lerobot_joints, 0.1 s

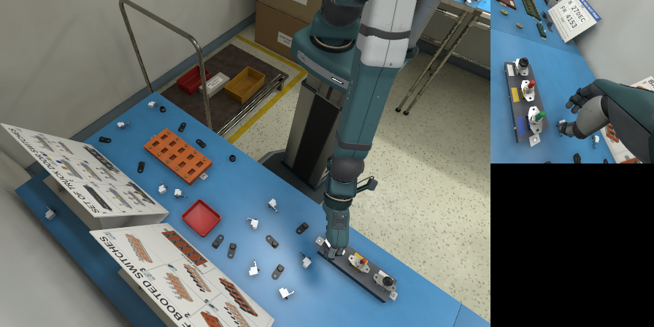R joints -41 48 107 -11 0, 481 384 121, -1 -2 -100, 75 66 -2, 30, tips 15 24 125, 24 69 125, 6 69 126. Torso joints 857. Base. Camera 812 384 870, -38 -37 -85, -72 69 2
{"j1.pos": -40.9, "j2.pos": 48.2, "j3.pos": 107.1, "j4.pos": -11.2, "j5.pos": -0.3, "grip.pos": 31, "thumb_x.pos": 14.9, "thumb_y.pos": 24.2, "thumb_z.pos": 124.6, "index_x.pos": 23.7, "index_y.pos": 69.2, "index_z.pos": 125.3, "middle_x.pos": 5.9, "middle_y.pos": 69.5, "middle_z.pos": 125.5, "t1.pos": 856.8, "forward.pos": 0.0, "left.pos": 0.0, "turn_left.pos": 0.0}

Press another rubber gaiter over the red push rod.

{"j1.pos": -34.4, "j2.pos": 45.9, "j3.pos": 114.1, "j4.pos": -15.6, "j5.pos": -1.0, "grip.pos": 31, "thumb_x.pos": 14.7, "thumb_y.pos": 24.5, "thumb_z.pos": 124.6, "index_x.pos": 23.8, "index_y.pos": 70.0, "index_z.pos": 125.2, "middle_x.pos": 5.8, "middle_y.pos": 69.9, "middle_z.pos": 125.5, "t1.pos": 856.8, "forward.pos": 0.1, "left.pos": 0.0, "turn_left.pos": 0.0}
